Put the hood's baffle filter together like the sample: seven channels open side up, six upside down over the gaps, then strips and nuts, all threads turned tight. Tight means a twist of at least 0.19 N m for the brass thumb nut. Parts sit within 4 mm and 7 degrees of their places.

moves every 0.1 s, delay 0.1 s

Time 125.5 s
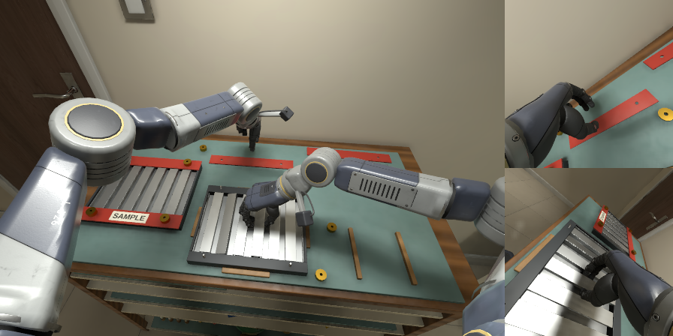C547 R506640334497600500401498514024t515526625i524565626m506566625r489542556l478542551e602579298 L504626396500600500489500401028t515475625i524432626m507431626r490460566l479461559e449555312

hold
R499500499
hold
hold
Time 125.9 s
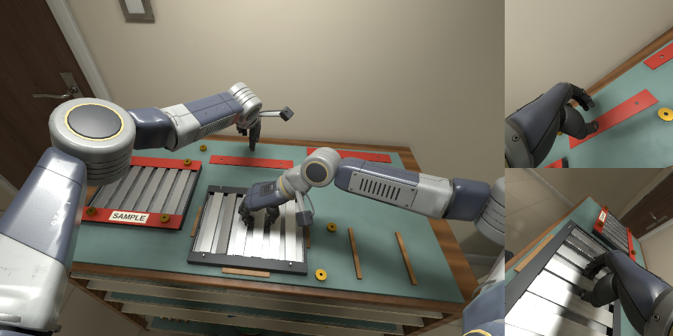C547 R506640334497600500401498514027t515525625i524567626m506568625r489542556l478542551e602579298 L504626396500600500489500401028t515475625i524432626m507431626r490460566l479461559e449555312

hold
R499496499m500501500
R499492499
R500484499i500502500r500499502l500499501e500489503
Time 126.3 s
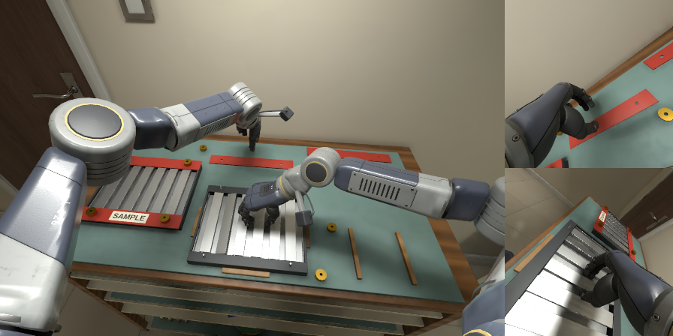C547 R506639334497600500401498514027t515525625i524567626m506568625r489542556l478542551e602579298 L504626396500600500489500401028t515475625i524432626m507431626r490460566l479461559e449555312

R500475498r501497503l500500503e502482503
R499472498500500499500i499501500r500499506l500499504e501484503
R499475499500500498500r500499504e498488504
R499483499r500500503l501498504e499490503
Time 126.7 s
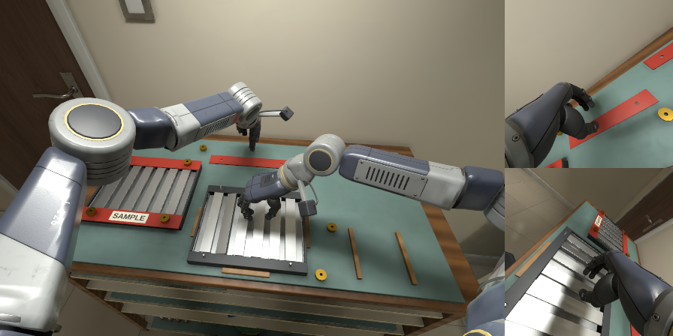C547 R506630334498600500401498514029t515525625i524569626m507569625r490540560l478541554e603573299 L504626396500600500489500401028t515475625i524432626m507431626r490460566l479461559e449555312

R499491499501500499500r500500502
Rr500500502l501499503
Rr500500502
Rr500500502
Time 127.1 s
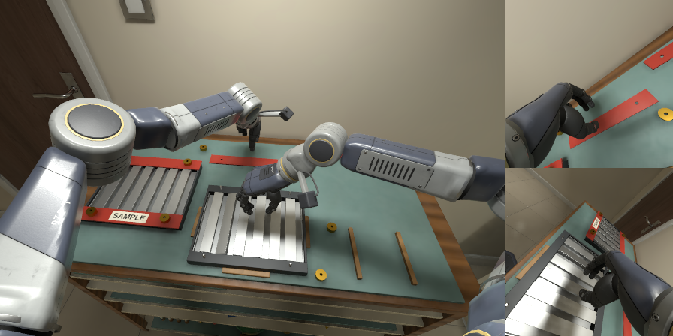C547 R506625334500600501401500514029t515525625i523569626m507569625r490540564l478539558e603569300 L504626396500600500489500401028t515475625i524432626m507431626r490460566l479461559e449555312

Rr500500502l500500501
hold
Rt500499500i500502500m500499500
Rt500492502i499511502m499492496
Rt500478502i496523502m498479478
Rt501470500i494529499m499477462
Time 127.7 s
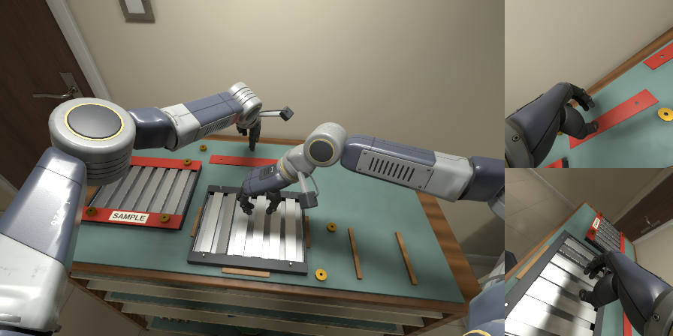C547 R506626334500600501401500514032t514522625i523573626m506566624r490540566l478539560e603569300 L504626396500600500489500401028t515475625i524432626m507431626r490460566l479461559e449555312

Rt501473497i495524496m503488461
Ri496513496m501496477
Rm500498491
Rm500499494
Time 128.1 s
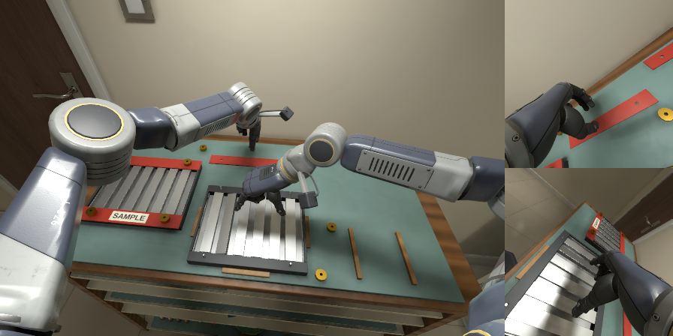C547 R506626334500600501401500514069t515490624i517604625m506544580r490540566l478539560e603569300 L504626396500600500489500401028t515475625i524432626m507431626r490460566l479461559e449555312

Ri499502499
hold
R501499500500501500500t500512502i500493501
R505499504500503500500t500516500i500488500
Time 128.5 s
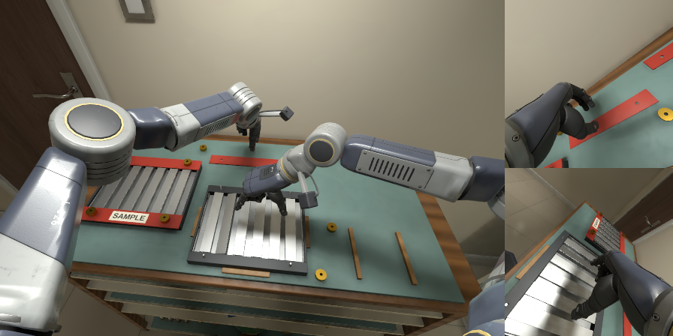C547 R506626334500600501401500514069t515488623i515602625m506543574r490540566l478539560e603569300 L504626396500600500489500401028t515475625i524432626m507431626r490460566l479461559e449555312

R512499509500506499500t500515497i500491500
R522500516500511499500t500511491i500495497
R531500523500516500500t500509488i500491486
R538499530500520500500t500503494e517496483
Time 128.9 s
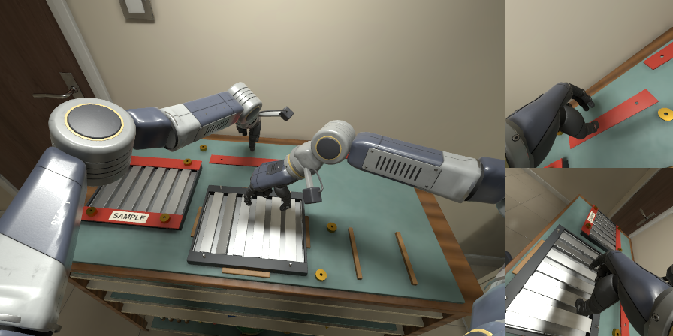C547 R512626338500600500403500524044t516507620i515590625m506543574r490540566l478539560e606569297 L504626396500600500489500401028t515475625i524432626m507431626r490460566l479461559e449555312

R543499533500523500500t500503493i500497492e515491484
R544499534500524500500t500503496i500501501e512493486
R544499534500523500500t500506496i500497501m500500499r500500499l501500499e509495489
R544500534500523500500t499501500i500499499m500501500r500501500l501500500
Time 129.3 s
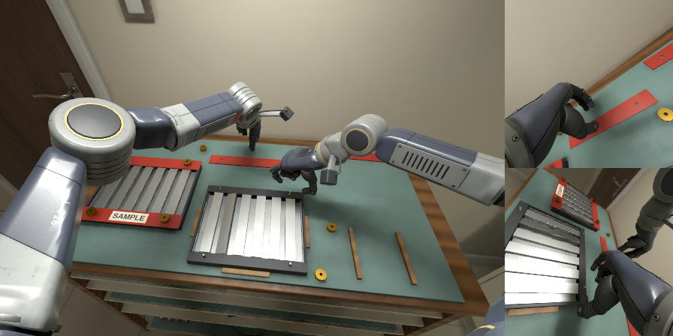C547 R530626352500600500416500555034t516513610i515582614m506543574r490540566l478539560e612567289 L504626396500600500489500401028t515475625i524432626m507431626r490460566l479461559e449555312

R544500534500523499500t499502500i500497498m500500499r500500499l500500499
R545499535501524499500t500504500i501495498m500500497r500500497l500500497e502494497
R544499535501524499500t501505499i501494499r500500497l501500497e500493500
R544499534500523499500m500500497r500500497l501501497e496494506
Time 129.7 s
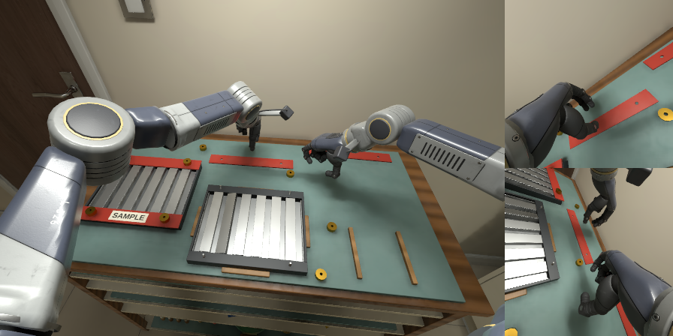C547 R551626368500600500441500581028t515517609i516578613m506543572r490540564l479539558e614565286 L504626396500600500489500401028t515475625i524432626m507431626r490460566l479461559e449555312

R543499534500523500500t500502499m500500497r500500497l501501498e494496509
R544499534501523500500t499493500i499506498m500500504r500500502l500500503e493496510
R544503534501523499500r500499503l500500503
R544508534500523499500r500500502
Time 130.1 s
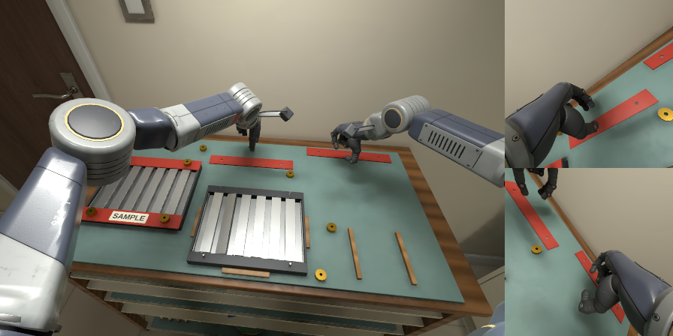C547 R571626383499600499473500596025t515519609i516575612m506543570r490540562l479540556e613562289 L504626396500600500489500401028t515475625i524432626m507431626r490460566l479461559e449555312

R540516531500522500500r500500502l500500502
R534524527501519499500
R526525520501514499500e482513517
R517519512500509499500r500501501
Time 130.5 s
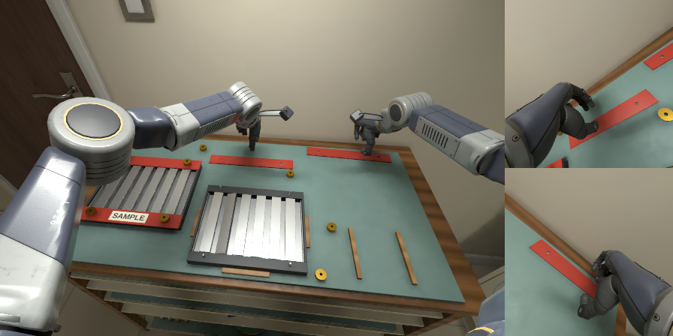C547 R589632397499600499505501600033t515513609i515580610m506543574r490540565l479539560e606567296 L504625396500600500489500401028t515475625i524432626m507431626r490460566l479461559e448555312

R509510506500505499500
R502505501
R499500499501501500500
hold
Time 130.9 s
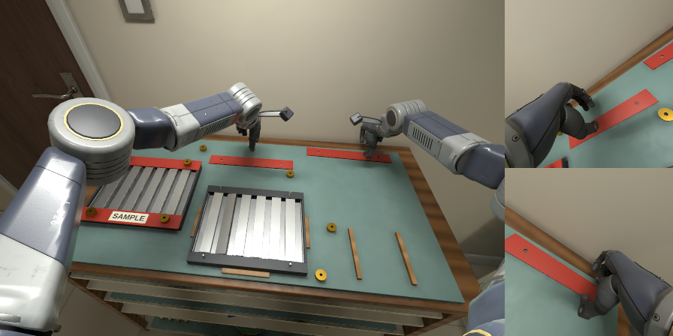C547 R594639401500600499514501599033t515513609i515580610m506543574r490540566l479539560e603570299 L504626396500600500489500401028t515475625i524432626m507431626r490460566l479461559e448555312

hold
R494498499
R488498500
R480499501
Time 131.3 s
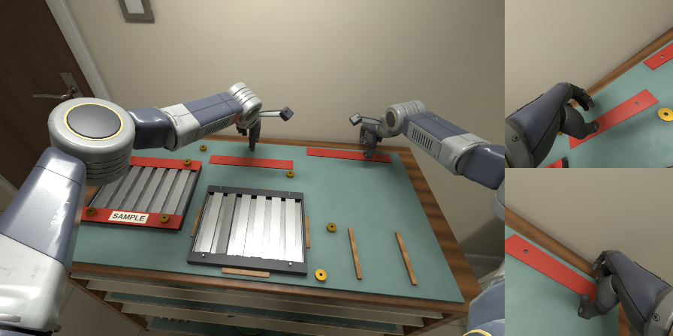C547 R594639401500600500515500599033t515513609i515580610m506543574r490540566l479539560e603569299 L504626396500600500489500401028t515475625i524432626m507431626r490460566l479461559e448555312

R476499501
R479498501
R486498500
R493499499
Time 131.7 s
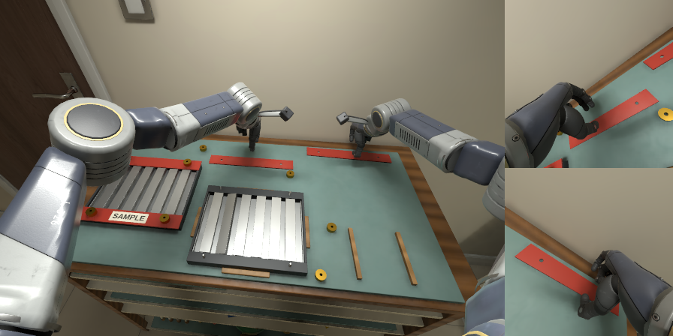C547 R585638403500600500515500599033t515513609i515580610m506543574r490540566l479539560e600569301 L504626396500600500489500401028t515475625i524432626m507431626r490460566l479461559e449555312

hold
hold
hold
R498504498
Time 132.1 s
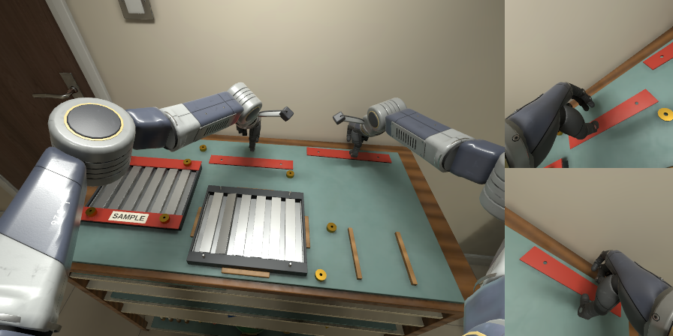C547 R584638403500600500515500599033t515513609i515580610m506543574r490540566l479539560e600569302 L504626396500600500489500401028t515475625i524432626m507431626r490460566l479461559e449555312

R498510498
R499514499501500499500e494508505
R500515499e494507504
R499513498500500500500
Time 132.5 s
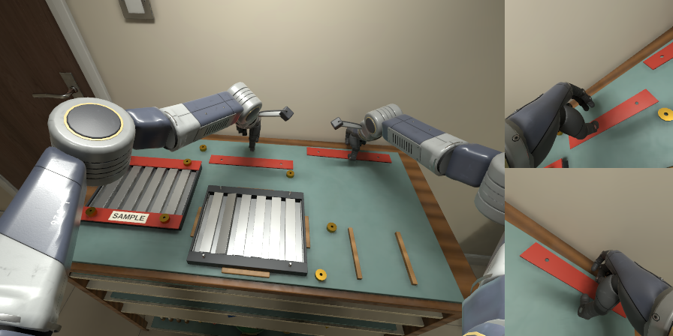C547 R584643403500600500515500599033t515513609i515580610m506543574r490540566l479539560e599570302 L504626396500600500489500401028t515475625i524432626m507431626r490460566l479461559e449555312

R499509498
R499506499
R499503499
hold
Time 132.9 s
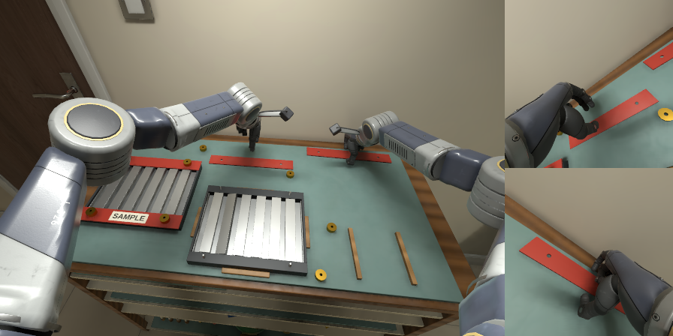C547 R584648403500600500515500599033t515513609i515580610m506543574r490540566l479539560e598573303 L504626396500600500489500401028t515475625i524432626m507431626r490460566l479461559e449555312

hold
L497499494499504500500t500505500i500495500m500495500
L495499488499508500500
R498500498 L490499480498514500500
L486499471497521500500t500501500
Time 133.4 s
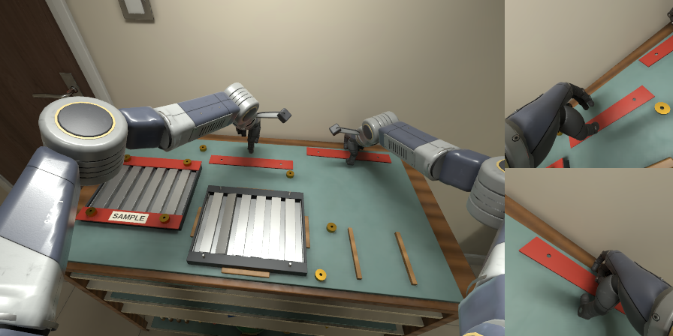C547 R584648403500600500515500599033t515513609i515580610m506543574r490540566l479539560e597573303 L503626393499600499483499401036t515479625i524428626m507428626r490460566l479461559e445554312

L482499462497529501500e453499492
L481499456496534501500e452502488
Rt501500501 L480499453496535502500e455507486
Ri500500501 L480499452496536502500e461512486
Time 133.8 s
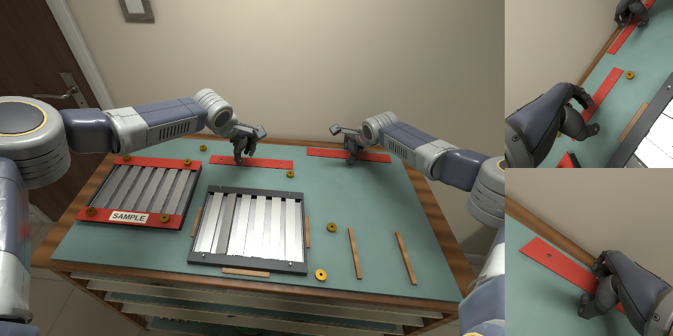C547 R584648403500600500515500599033t515513609i515580610m506543574r490540566l479539560e598573303 L496626378496600496446494416038t515480625i524427626m507427626r490460566l479461559e425553308

L480499451496537503500
L480499451496537503500
Rt501500500 L481499452497536504500
L481501453498535504500e481508488
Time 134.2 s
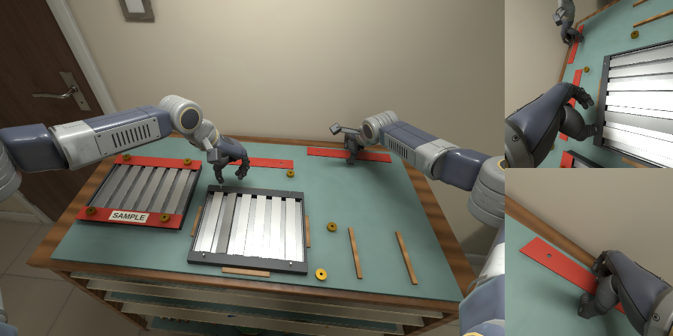C547 R584647403500600500515500599033t515513609i515580610m506543574r490540566l479539560e598573303 L487625358488599495411488457038t515480625i524427626m507427626r490460566l479461560e409557302

L483502458498531504500e487504491
L486504465498526503500e489504492
L490506475499518502500
R499501499 L494508485499511501500
